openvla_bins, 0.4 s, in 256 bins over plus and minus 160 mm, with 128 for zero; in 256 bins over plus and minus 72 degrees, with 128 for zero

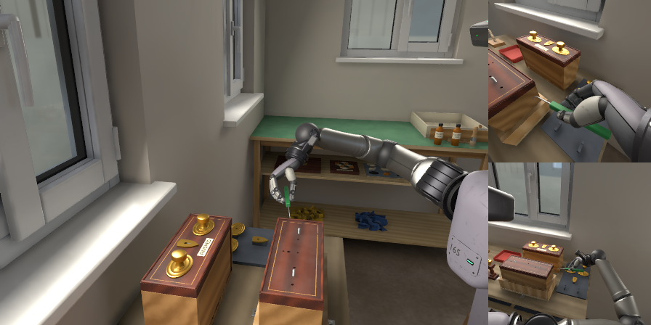R 113 97 989, 16 93 -34, -98 18 4, 7, tips 13 27 105, 18 47 105, 4 47 106, -11 42 102. Base. Camera 603, 0 -94 -34

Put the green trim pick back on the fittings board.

129 137 133 126 134 126 0 128 128 128 128 128 128 128 128 128 128 128 128 128 128 128
